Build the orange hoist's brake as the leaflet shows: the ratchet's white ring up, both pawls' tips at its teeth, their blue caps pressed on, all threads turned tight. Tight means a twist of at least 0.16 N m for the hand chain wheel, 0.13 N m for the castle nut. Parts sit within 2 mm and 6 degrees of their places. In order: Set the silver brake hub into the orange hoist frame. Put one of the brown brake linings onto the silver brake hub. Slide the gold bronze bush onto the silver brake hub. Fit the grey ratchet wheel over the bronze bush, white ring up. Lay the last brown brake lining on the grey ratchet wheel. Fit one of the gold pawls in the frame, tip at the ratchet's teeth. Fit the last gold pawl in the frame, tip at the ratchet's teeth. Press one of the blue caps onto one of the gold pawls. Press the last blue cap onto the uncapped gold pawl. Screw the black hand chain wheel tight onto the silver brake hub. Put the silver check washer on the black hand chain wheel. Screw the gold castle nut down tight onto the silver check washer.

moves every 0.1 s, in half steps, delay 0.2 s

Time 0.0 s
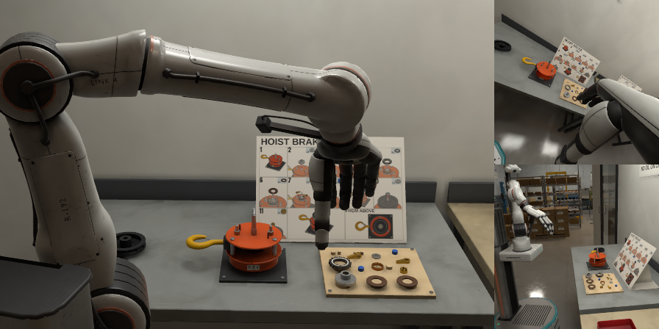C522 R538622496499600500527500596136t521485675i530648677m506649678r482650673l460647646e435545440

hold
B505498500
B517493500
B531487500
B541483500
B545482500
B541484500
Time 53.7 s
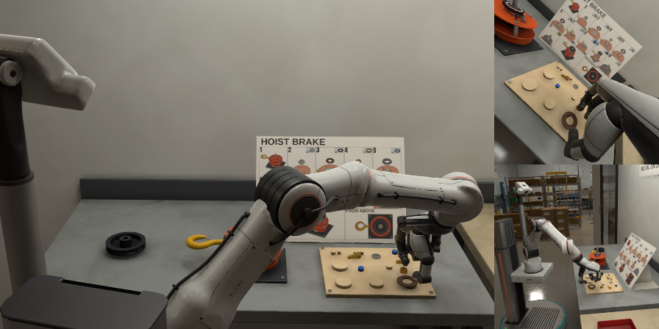C522 R599696571500600500483500599029t523532655i523601657m509562606r486557594l470556585e520611492

R491530509
R490536507
R495526503
R497514499
hold
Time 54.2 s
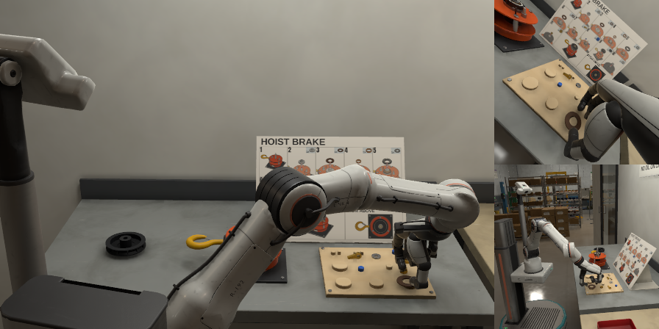C522 R598701573499600500483500599029t523532655i523601657m509562606r486557594l470556585e521612493

hold
Rt500502499i500498499
Rt500504499i500495499
hold
Rt501505500i501495500
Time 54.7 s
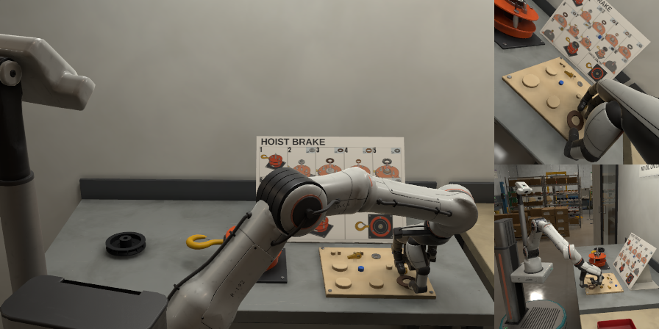C522 R598703573500600500483500599027t523533655i523600656m509562606r486557594l470556585e521613493

Rt500501500i500499500
Rt500503499i500497499m500500498r500500499l500500499
Rt501505498i501495498m500499495r500500496l500500496
Rt501507498i501494498l501500496
Rm500500495r500500496l501501496
Rm500500495r500500496l501501496
Ri501493498m500500496r500500496
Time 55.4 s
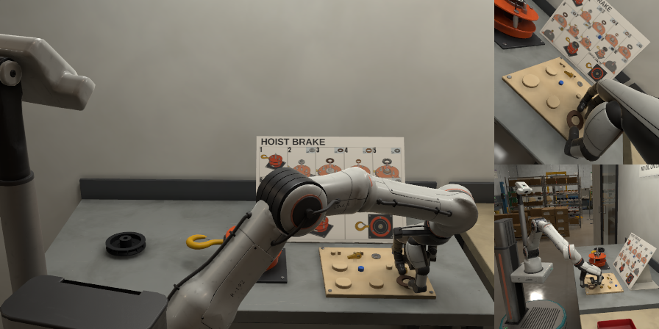C522 R598703573500600500483500599023t524535655i524597657m509561601r486557590l470556581e521613493

Rm500500496r500501496l500501497
Rm500500496r499501496l500501497
R497496499m500500496r499501496l500501497
R494480501m500501496r499501497l500501497
R484460504
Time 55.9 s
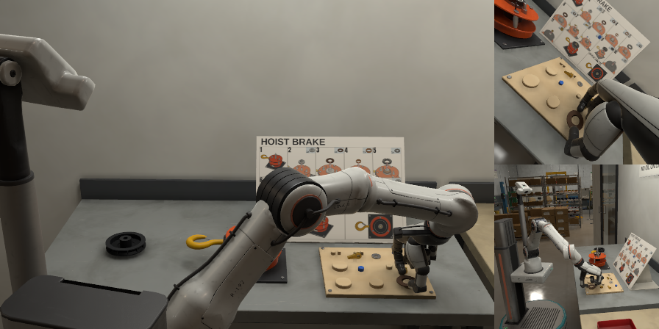C522 R598703573500600500483500599023t524535655i524597657m509562594r486557584l470558576e521613493

R458446511m500502498r500502498l500501498
R428442518
R409444525
R402452529r499502499
R398458529
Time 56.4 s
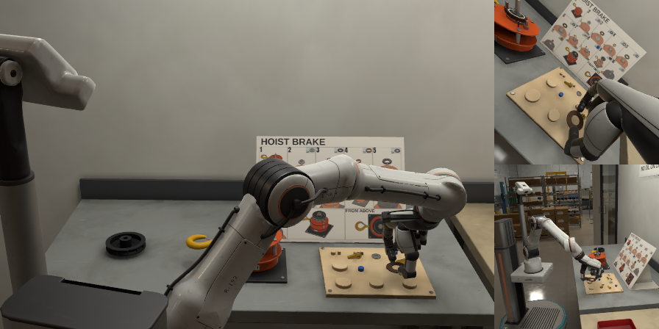C522 R589693576500600500483500599024t524535655i524597657m509564589r486559580l469559572e513606492

R398458529500498500500
R401458527
R398458529
R399460528
R401460527
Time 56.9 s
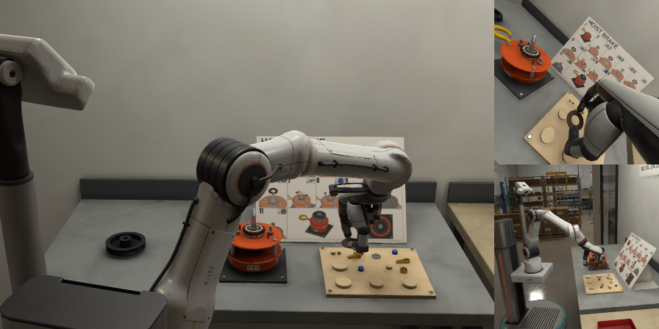C522 R562681584501600500483500599024t524535655i524597657m509564589r485561579l469559572e495596487

R399458528
R399458528501498502500
R398458529
R399460528
R400462530
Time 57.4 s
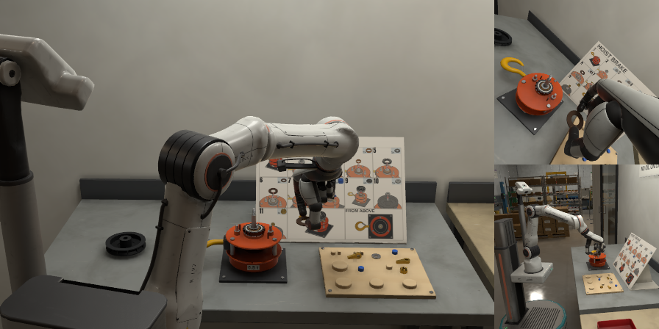C522 R535671592501600500483500598024t524535655i524597657m509564589r485561579l469559572e480591481

R402468529
R421490521
R444510514
R472514508
hold
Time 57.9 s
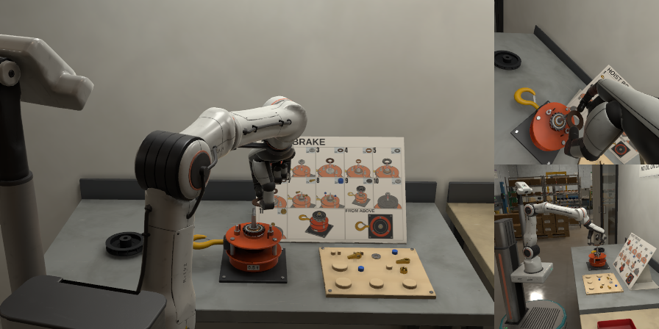C522 R509663600501600499482501598024t524535655i524597657m509564589r485561579l469559572e473589476

hold
hold
R501498497501500502500
hold
R501502497
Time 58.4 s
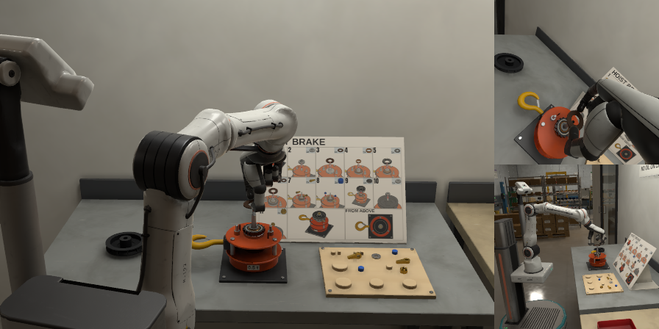C522 R505665601501600500482500598024t524535655i524597657m509564589r485561579l469559572e472589476

R502506499
R502518499
R502532499
R499544498
R499552498
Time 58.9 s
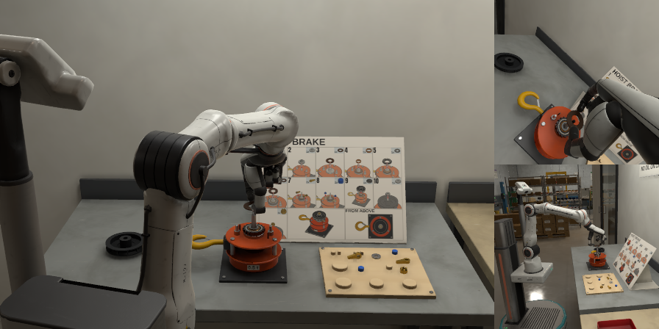C522 R505667601500600500482500598024t524535655i524597657m509564589r485561579l469559572e473589476

R499550498
R502538499
R501520497t500504499i501496498
R501508497t501500500i500499500
R499500498t500499500i500501500
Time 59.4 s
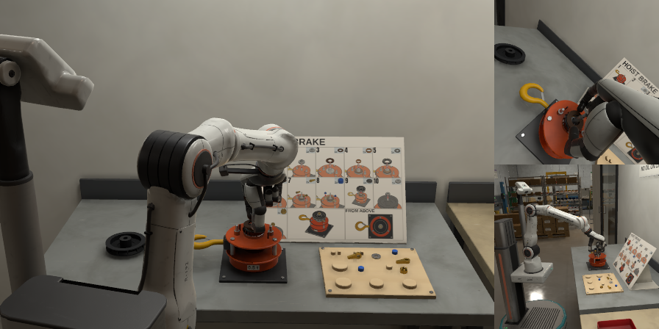C522 R505680601500600500482500598024t524535655i524597657m509564589r485561579l469559572e474589479

Rt500498500i500502500
Rt499497500i499503500
Rt499497500i499503500
hold
hold
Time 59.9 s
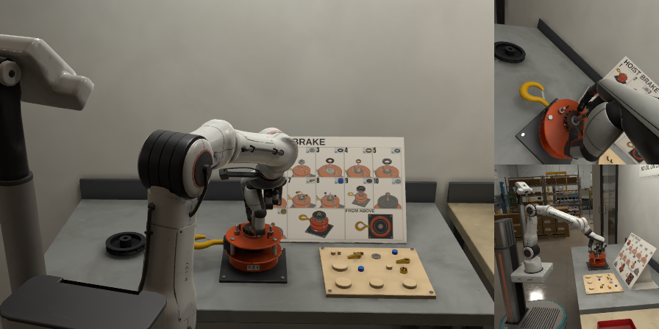C522 R505681601500600500482500598027t524533655i524599657m509564589r485561579l469559572e474589479

Rr501500500l499500500
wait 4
R501500497r499500500l501500500
hold
hold
hold
R504478498
R512462498t500503500i500498500m500498516r500496514l502496513
R546466496500502500500t501508500i501492500
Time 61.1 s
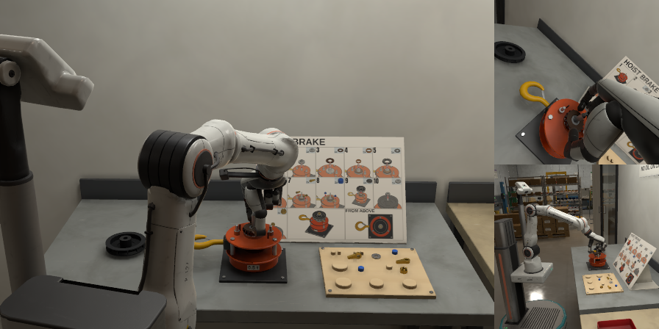C522 R505681601500600500482500598030t523531655i523601657m509564589r486561579l468559572e474589479

R583484495500504500500t501511500i501489500
R605500494500506500500t501505500i501494500
R612512493500508500500t500502499i500496499
R610518494500508500500i500498499
R608518495500506500500t500501500
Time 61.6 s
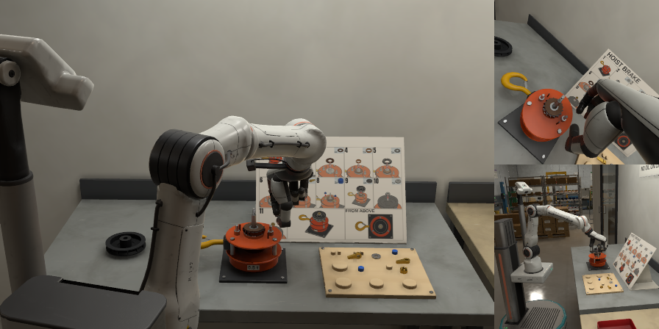C522 R524676600500600500486500599015t524540655i524592657m509562605r486557593l470555585e478590482

R609518492501506497500t500503500i500499500
R609518492501508497500t500501499i500497499m500500499l500500499
R609516492501508497500t500501500i500499500m500500501l501500500
R609516492499508498500i500499500m500500501
R607516493501508497500t501503499i501497499m500500498r500501498l501500498
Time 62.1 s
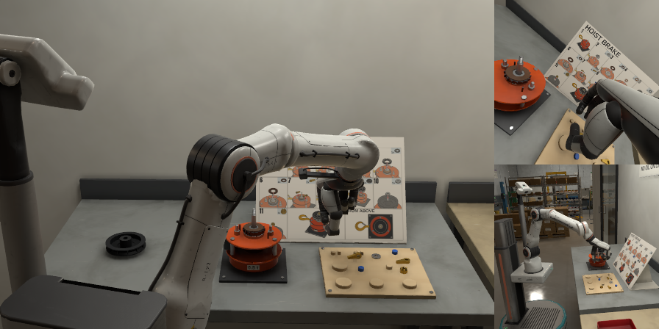C522 R555681599499600500492500600012t524542654i525589656m509561604r486557593l469555584e492596491

R607518493501508497500t500501500i500499500m500501500r500501500l500501500
R610518494501508497500i500501500r500500501l500500501
R610518494501508497500t500500501
R604522495501508497500
R597530494501508497500
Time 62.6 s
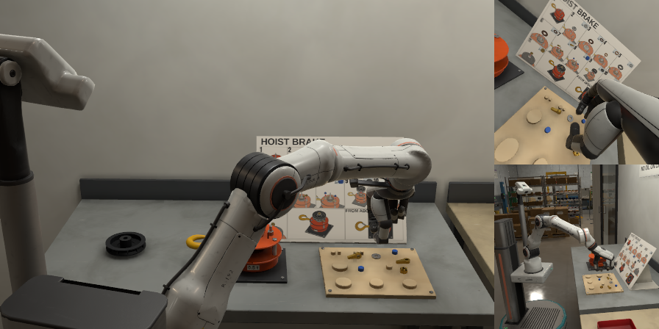C522 R586686597499600500499500600011t524544654i525589656m509562605r486557594l470556585e510607499

R571542497
R542548498501504497500
R515530499
hold
hold
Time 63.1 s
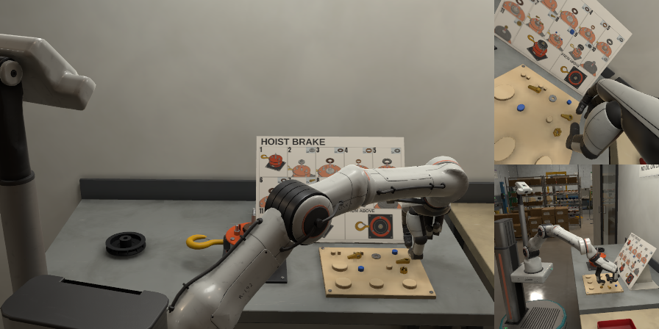C522 R606697596499600499504501600011t524544655i525590656m509562605r486557594l470555585e525623504

R496496500502500499500
hold
hold
hold
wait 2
R497496499
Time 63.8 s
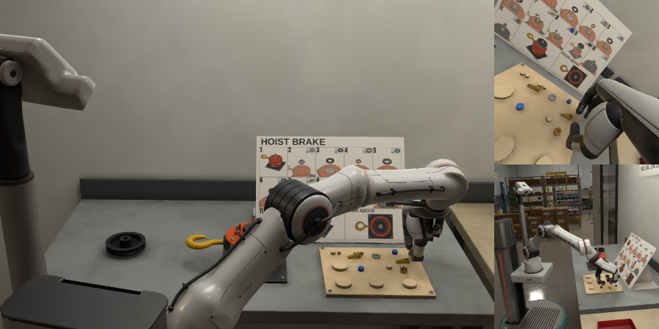C522 R606697596500600500505500600011t524544655i525590656m509562605r486557594l470555585e525622504

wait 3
R494512514
R491526525
R492536520
R497528508
R498516501
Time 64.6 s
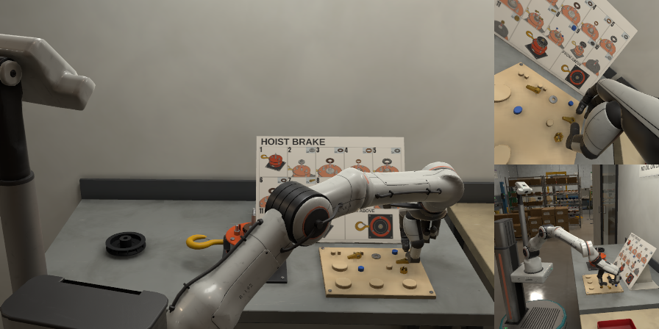C522 R604701600500600500504500600011t524544655i525590656m509562605r486557594l470555585e525624506

hold
hold
Rt500503500i500498500
Rt500506500i500496500
Rt500505500i500495500
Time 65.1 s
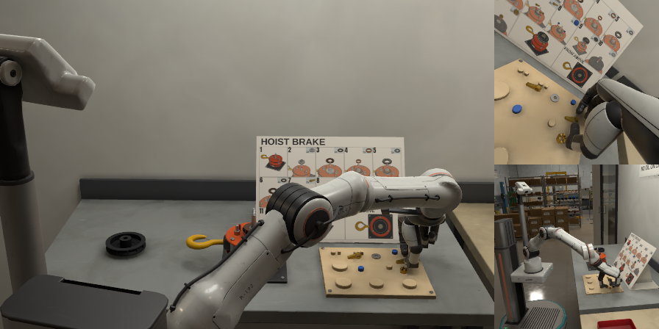C522 R604705601500600500505500600011t524544655i525590656m509562605r486557594l470555585e526625507

Rt500503500i500495500
Rt500502500i501495500
Rt500502500i501495500
Rt500503500i501495500
Rt500499500i500499500
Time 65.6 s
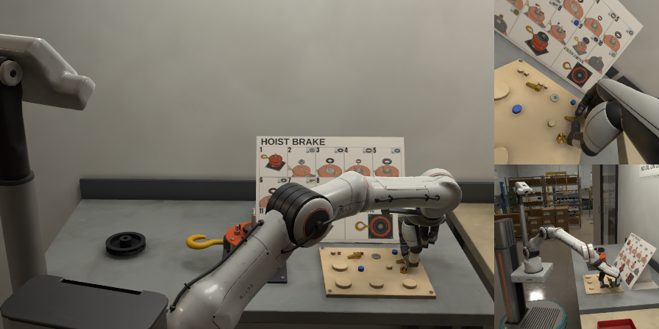C522 R604705601500600500505500600001t525550655i526583657m509562605r486557594l470555585e526625507

Rt500502498i500498498m500500499r500500499l500500499
Rt501506496i501494496m500500495r500500496l501500496
Rt501509496i501492496
Rm500500495r500500496l501501496
Rm500500496r500500496l501501496
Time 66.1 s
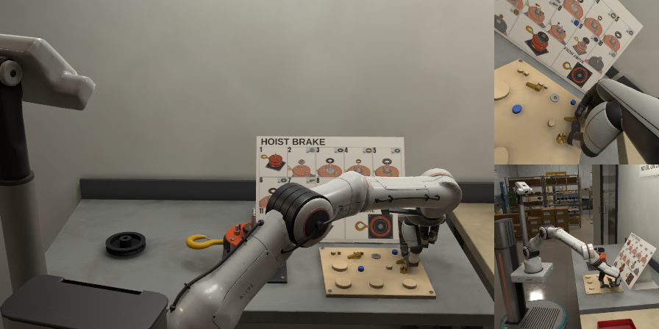C522 R604705601500600500505500600000t524550655i526581656m509562602r486557591l470555582e526625507

Rm500500496r500501496
Rm500500496r500501496l500501497
R497494499t501509496m500500496r500501496l500501497
R493480499m500500496r500501496l500501497
R481462499500496500500m500500496r500501496l500501497
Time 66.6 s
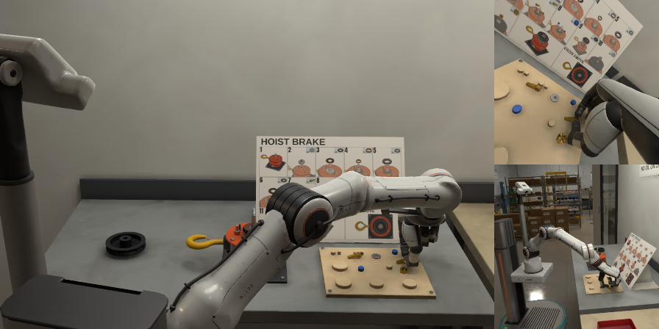C522 R604705601500600500505500600000t524550655i526581657m509563595r486557585l470557577e526625507

R452448498500490500500
R420446499500484500500m500501497r499502498l500501498
R399450501500482500500
R394460500500480500500
R389466500498480501500i502491496r500502499
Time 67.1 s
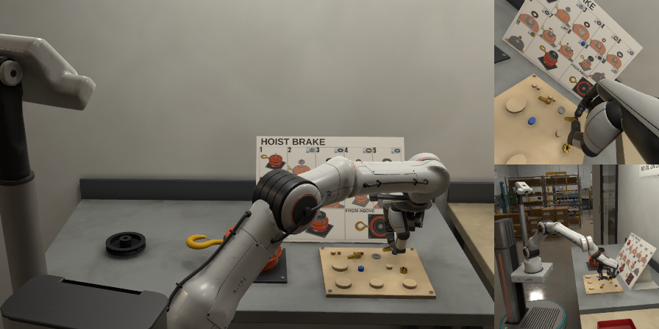C522 R592694601500600501496499600000t524550655i526581657m509563589r486559580l469559573e519617504

R391466499498482501500
R389464500499480503500
R388464498497480504500
R391466499497482504500
R391468499499480503500
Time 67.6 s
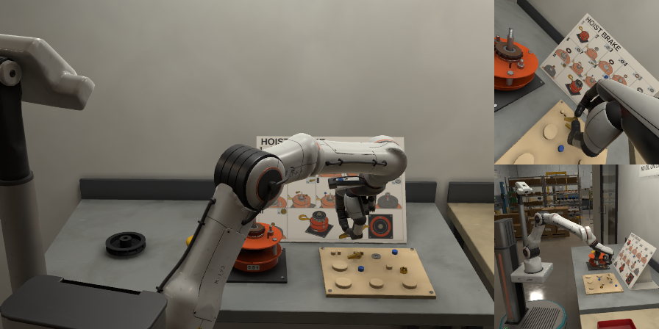C522 R563684601501600501478499598000t524550655i526581657m509564589r486561579l469559572e503603498

R391468499499480503500
R389466500499480503500
R389468500499480503500
R393474498499482503500
R413494498498486501500
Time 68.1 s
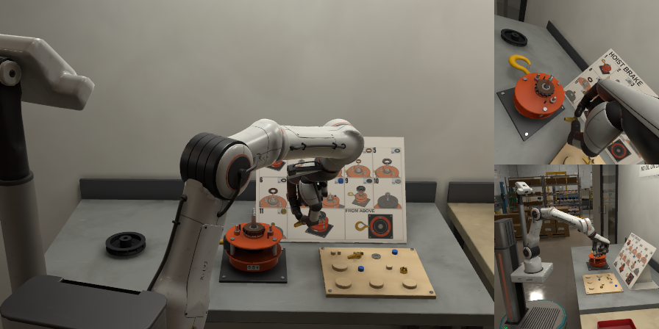C522 R533676601501600501461499592000t524550655i526581657m509564589r486561579l469559572e489595492

R440512498498490501500
R468514499499494503500
hold
hold
hold
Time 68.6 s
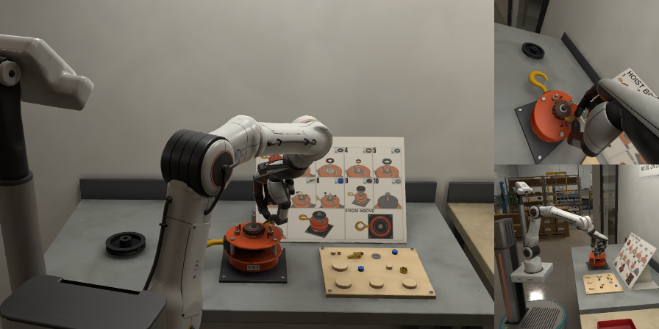C522 R516676601501600500452500588000t524550655i526581657m509564589r486561579l469559572e482592488

hold
hold
R501498497
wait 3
R501504497500504500500
R502510499500506500500
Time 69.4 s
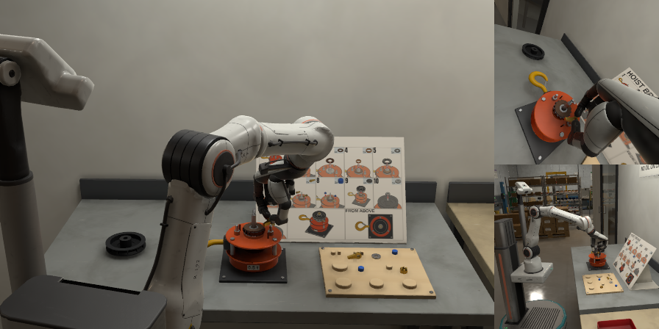C522 R516676601500600500452500588000t524550655i526581657m509564589r486561579l469559572e482593488

R500514500
R499518498
R499518498
R501516497t502507497i501493496
R501510497t500502499i500498499
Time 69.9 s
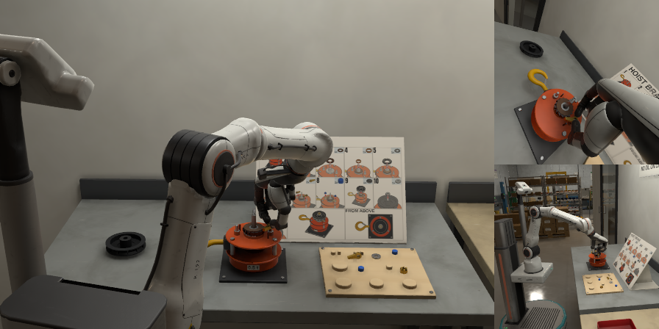C522 R516680601500600500454500589000t524550655i526581657m509564589r486561579l469559572e482593488

Rt500499500i500501500
Rt500498500i500502500
R499498498t500497500i500503500
Rt500496500i499506500m500499505r500499502l500499502
Rt500498500m500498510r500497509l501497508
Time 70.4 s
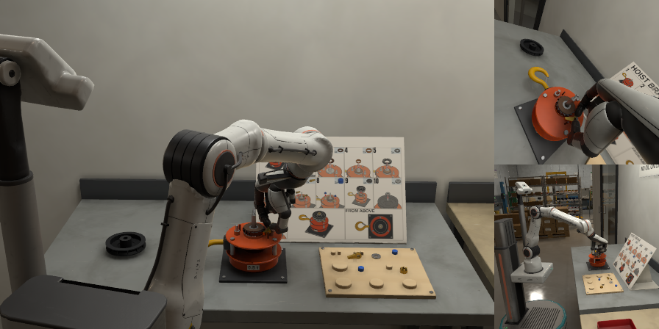C522 R516682601500600500454500589003t524549655i526582657m509564589r486561579l469559572e482593489

Rm500497511r500499507l500499506
Rm499500509r500499503l500499503
Rm499501506r500500503l500500502
Rm500500503
Rm500500502r500501504l501500502
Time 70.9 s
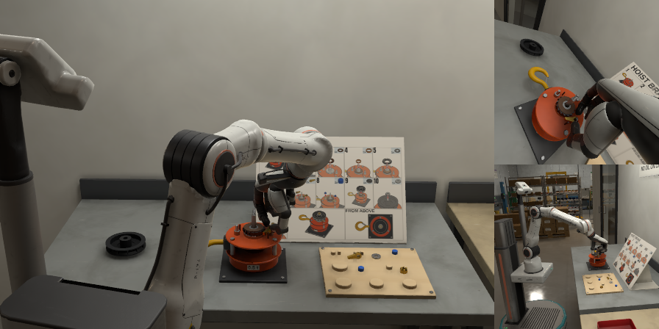C522 R516682601500600500454500589007t524546655i525588657m509561602r486559587l469557579e482593489

Rr500500503l501500502
R499496498m500501501l501500502
R501484497r500499502l500500502
R504472498
R508468498r500499502l500499502
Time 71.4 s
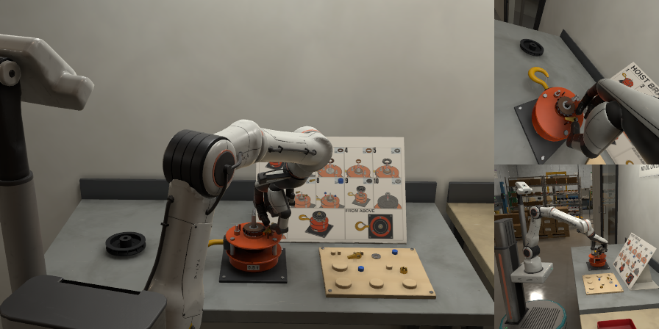C522 R516681601500600500454500589007t524546655i525588657m509562605r486559592l469556582e482593489

R513474500498502501500t500497500i499502500l501499501
R523482501492514502500t500491500i499508500l501499501
R530492502483528502500t500490500i499509499
R533500503481532503500
R531506504483534502500
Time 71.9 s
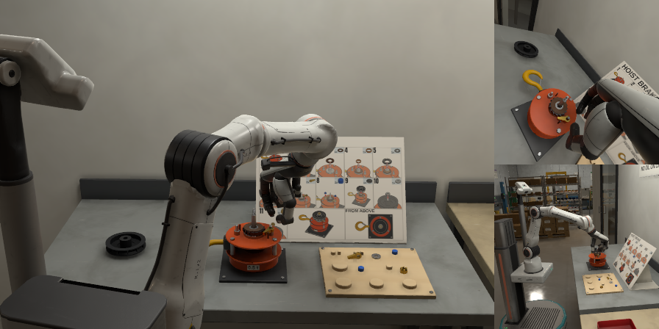C522 R520675601499600496461504592016t524540655i524593657m509562605r486557594l470555585e483593489

R533508503484534499500
R530508502486534499500
R532508501487536498500
R532508501489536497500
R532510501492536497500
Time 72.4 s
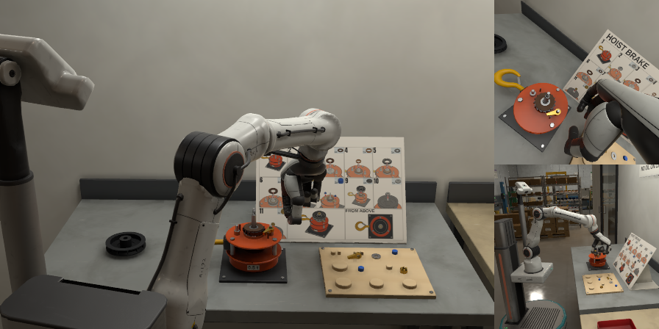C522 R529677601493598481493519598023t524536655i524597656m509562605r486557594l470555585e486595494

R531510499492536497500
R531510499493536495500
R531510499495536494500
R531508499497536495500
R530508498499536494500
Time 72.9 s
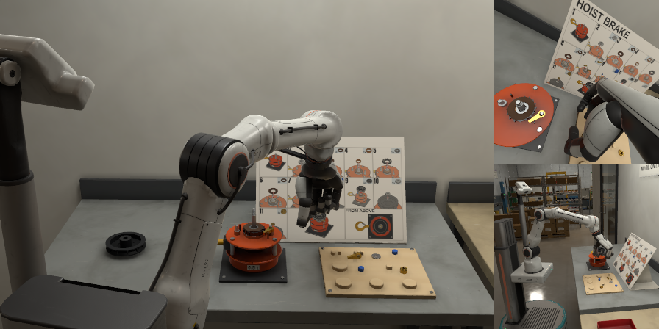C522 R538680602487596476528527592023t524536655i524597656m509562605r486557594l470555585e488597497

R529510499501536493500
R529510499501538493500
R530510498503536494500
R529510496505536493500
R529510494507536492500
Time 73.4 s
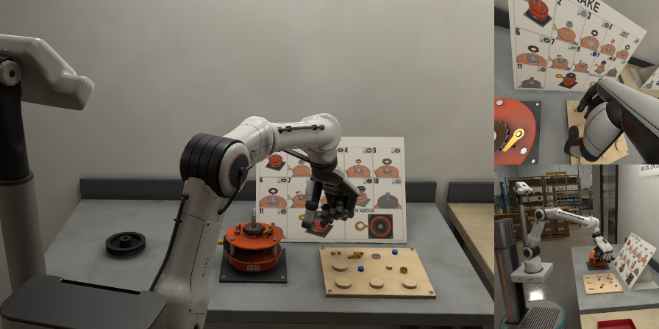C522 R547683602483597481560525576023t524536655i524597656m509562605r486557594l470555585e488597498

R528508497509536491500
R528510497511536492500
R528510497512534493500
R529512494514534493500
R529512494516532492500
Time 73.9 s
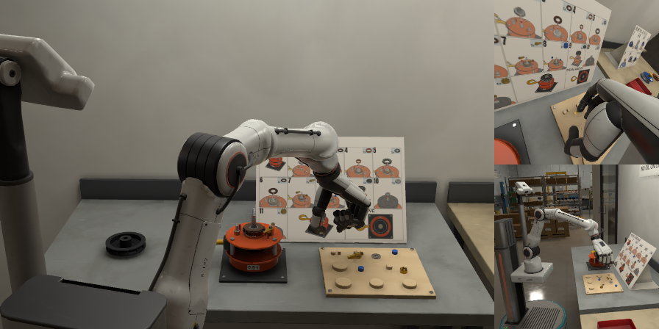C522 R555686602484599495584516552023t524536655i524597656m509562605r486557594l470555585e487597497

R526514493519532492500
R524514494520532494500
R523518492522532495500
R521520493525530496500
R519524492526528498500
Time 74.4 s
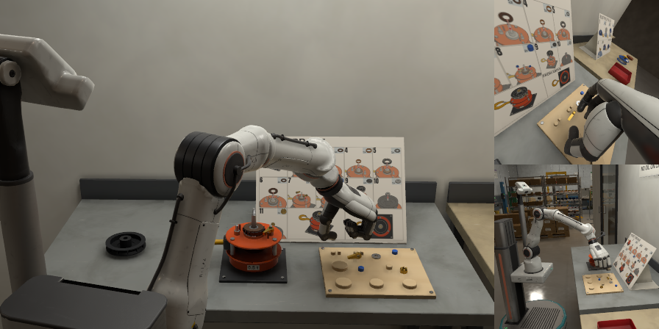C522 R564690602491598516597505525023t524536655i524597656m509562605r486557594l470555585e486596495

R516526492524524499500
R512528493517518498500
R507526496508510498500
R501516497
R499504498
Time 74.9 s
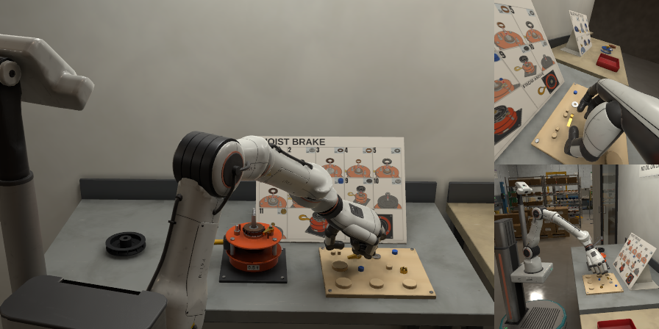C522 R569698602498593537600500504023t524536655i524597656m509562605r486557594l470555585e486595493

R499498498500500500500
hold
hold
R510512506
R517524516
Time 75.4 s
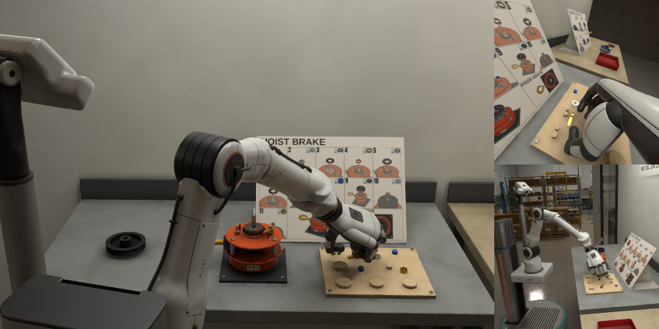C522 R569699602499593537600500504023t524536655i524597656m509562605r486557594l470555585e486595494

R514530518
R504524512
R500512504
hold
R499496498
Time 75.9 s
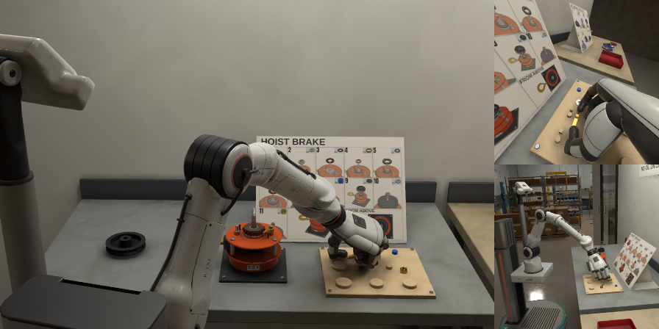C522 R571706605498593537600500504023t524536655i524597656m509562605r486557594l470555585e490598499

Rt500505500i500498500
Rt500507500i500495500
hold
Rt500502500i500495501
Rt500498499i500499499
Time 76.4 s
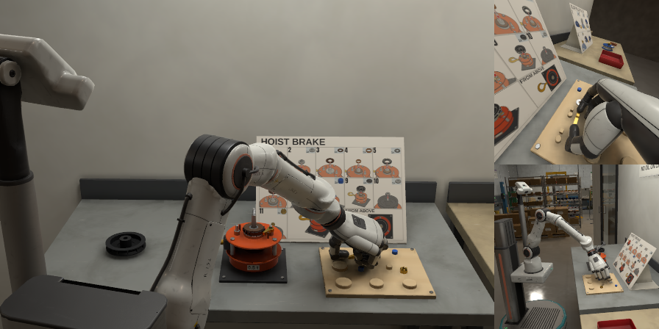C522 R571706606499593537600500504016t524541655i524594656m509562605r486557594l470555585e490598499

Rt500501498i501497498m500500498r500500497l500501498
Rt500505497i501495497m500499495r500500496l501500496
Ri501495498r500500496l501501496
Rt501507498i501494498m500500495r500500496l501501496
Ri501494499m500500495r500500496l501501496
